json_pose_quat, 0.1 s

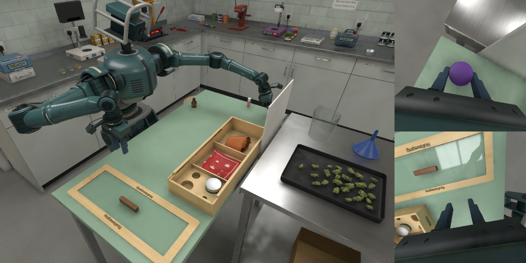R 327 -357 170, 0 0 -100, -100 0 0, 36. L 656 466 41, 42 11 -90, 25 -97 0, 49. Base. Camera 962 -764 763, -45 67 -59, 83 56 0
{"right": {"position": [0.327, -0.357, 0.170], "rotation": [0.002, -0.706, 0.708, 0.001], "gripper": 0.036}, "left": {"position": [0.656, 0.466, 0.041], "rotation": [0.027, -0.967, -0.124, -0.221], "gripper": 0.049}, "base": [0.000, 0.000, 0.000]}

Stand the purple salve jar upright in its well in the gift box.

{"right": {"position": [0.327, -0.356, 0.170]}, "left": {"position": [0.656, 0.466, 0.054], "rotation": [0.026, -0.967, -0.124, -0.221], "gripper": 0.040}}
